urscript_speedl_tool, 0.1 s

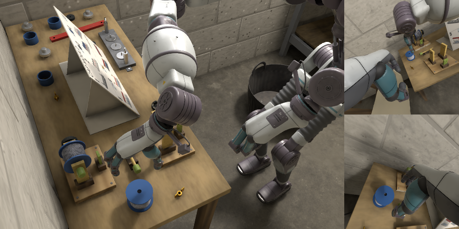R -74 803 479, 1 100 1, -99 1 -13, 96, tips 22 -1 153, 30 116 155, 6 116 154. L 231 701 489, -6 99 13, 89 0 46, 24, tips 25 -27 133, 25 -89 135, 9 -54 92. Base. Camera 933, 3 76 64, 100 -3 0

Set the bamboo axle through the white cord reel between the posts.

speedl(in_tool([0.000, 0.000, 0.000, 0.00, 0.00, 0.00]), a=5) # right
rq_move(49) # right
set_thumb([0.000, 0.000, 0.000]) # right
set_index([0.000, 0.000, 0.000]) # right
set_middle([0.000, 0.000, 0.000]) # right
speedl(in_tool([-0.087, -0.050, 0.035, 0.03, -0.24, 0.04]), a=5) # left
rq_move(204) # left
set_thumb([0.000, 0.000, 0.000]) # left
set_index([0.000, 0.000, 0.000]) # left
set_middle([0.000, 0.000, 0.000]) # left
set_base([0.000, 0.000, 0.00])
